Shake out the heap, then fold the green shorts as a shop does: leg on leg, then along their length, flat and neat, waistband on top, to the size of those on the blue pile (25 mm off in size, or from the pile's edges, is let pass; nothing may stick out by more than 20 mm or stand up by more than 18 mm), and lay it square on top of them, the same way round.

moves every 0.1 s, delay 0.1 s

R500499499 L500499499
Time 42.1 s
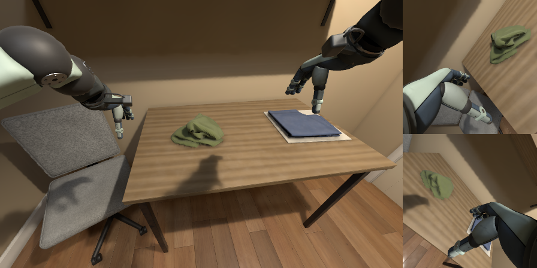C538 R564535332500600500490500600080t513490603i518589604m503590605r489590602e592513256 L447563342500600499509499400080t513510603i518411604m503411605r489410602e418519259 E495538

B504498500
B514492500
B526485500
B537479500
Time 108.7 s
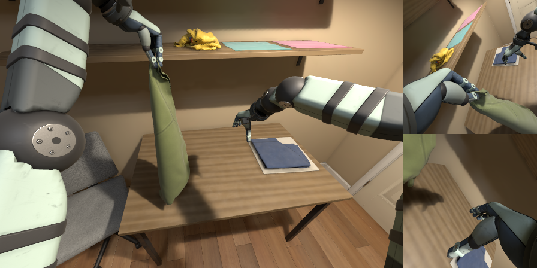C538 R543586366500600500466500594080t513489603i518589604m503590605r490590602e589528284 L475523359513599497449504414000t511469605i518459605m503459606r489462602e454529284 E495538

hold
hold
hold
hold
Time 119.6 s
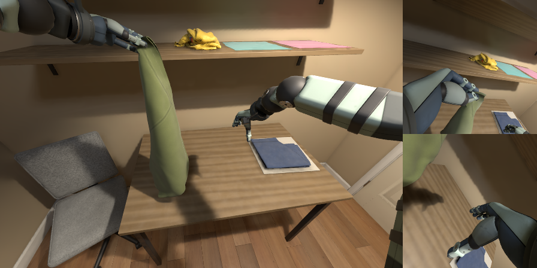C538 R543585366500600500465500594080t513489603i518589604m503590605r490590602e589528284 L467511361585542532535499406000t510468605i518459605m503458606r489461602e415520259 E495538

hold
hold
hold
hold
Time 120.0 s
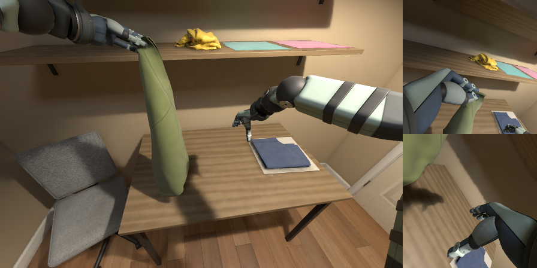C538 R543585366500600500465500594080t513489603i518589604m503590605r490590602e589528284 L467511361585542532535499406000t510468605i518459605m503458606r489461602e415520259 E495538

hold
hold
hold
hold
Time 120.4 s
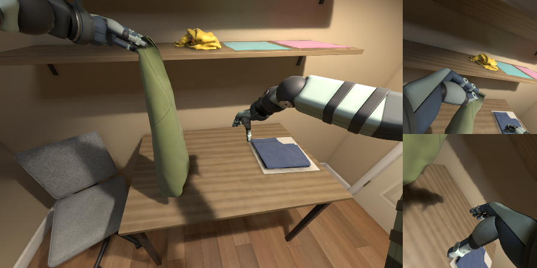C538 R543585366500600500465500594080t513489603i518589604m503590605r490590602e589528284 L467511361585542532535499406000t510468605i518459605m503458606r489461602e415520259 E495538

hold
hold
hold
hold
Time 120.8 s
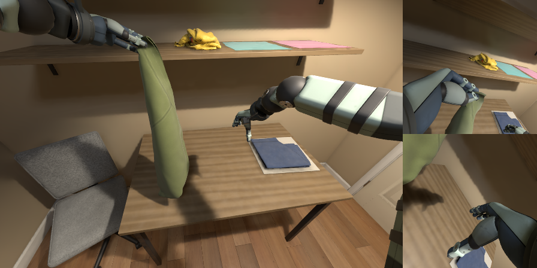C538 R543585366500600500465500594080t513489603i518589604m503590605r490590602e589528284 L467511361585542532535499406000t510468605i518459605m503458606r489461602e415520259 E495538

hold
hold
hold
hold
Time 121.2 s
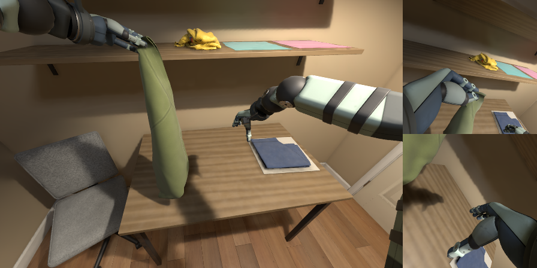C538 R543585366500600500465500594080t513489603i518589604m503590605r490590602e589528284 L467511361585542532535499406000t510468605i518459605m503458606r489461602e415520259 E495538

hold
hold
hold
hold
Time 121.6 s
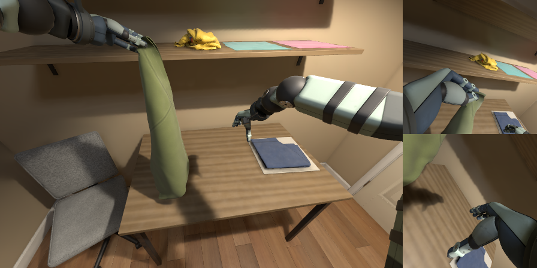C538 R543585366500600500465500594080t513489603i518589604m503590605r490590602e589528284 L467511361585542532535499406000t510468605i518459605m503458606r489461602e415520259 E495538

hold
hold
hold
hold
